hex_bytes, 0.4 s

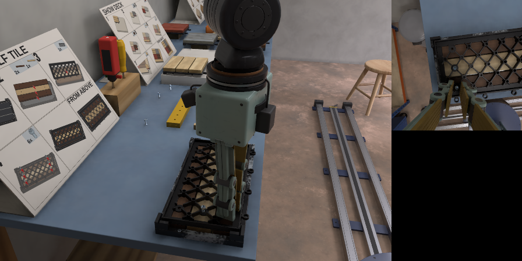R 59 432 488, 0 100 0, 45 0 89, 18. Camera 452, 0 50 87, 100 1 0

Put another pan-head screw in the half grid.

99F9216BD800800800E20
